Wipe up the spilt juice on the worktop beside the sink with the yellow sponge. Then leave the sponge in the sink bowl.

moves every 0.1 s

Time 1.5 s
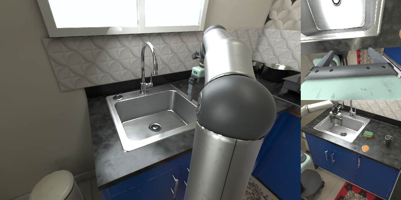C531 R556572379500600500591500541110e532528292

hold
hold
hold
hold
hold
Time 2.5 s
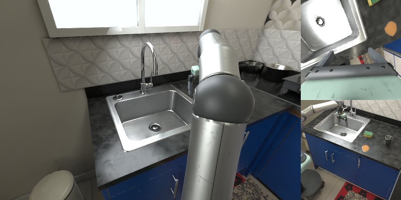C531 R565575399513598512599486505110e533531304

R528512552514528493500
R527512549515527494500
R526513547516526495500
R526514547518526496500
R525517549518525497500
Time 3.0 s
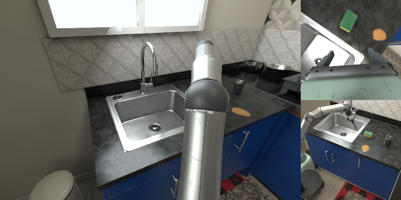C531 R580582425532591528586485452110e534541322

R525518548518524498500
R523517546518522498500
R518514537516517498500
R512511526512512499500
R507505514507506500500
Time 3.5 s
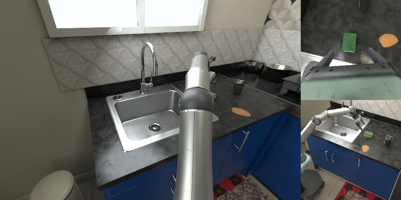C531 R589590444544581538565500424110e535554337

R502502505
hold
hold
R506508506500501500496
R512516513500502500491
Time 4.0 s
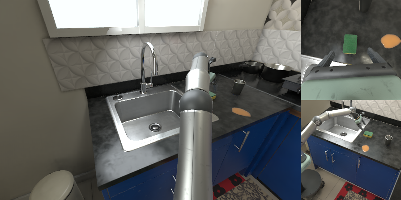C531 R591593447545581539564501424101e536556339

R516524519500502500500
R517524521500502499497
R516525519500502500500
R513525514500502500500
R509522509
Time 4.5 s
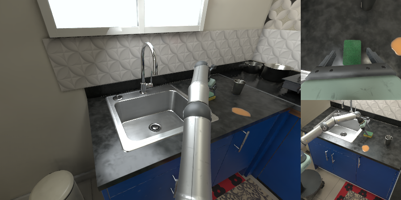C531 R599606456547581536561500421098e543574350

R507521506
R505516502
R503512501
R501506500
R500502500
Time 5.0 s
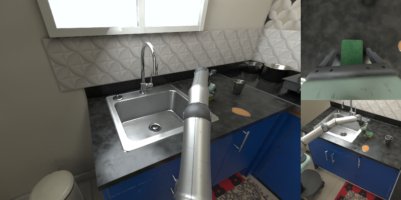C531 R601613457547581537562500421098e544576351

hold
R500500500500500500460
R500500500500500500460
R500500500500500500471
hold
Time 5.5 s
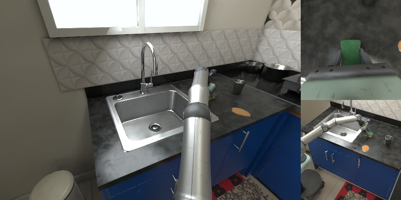C531 R601612457547580537562500421054e544576351

hold
hold
R504490495
R509479489
R516476481
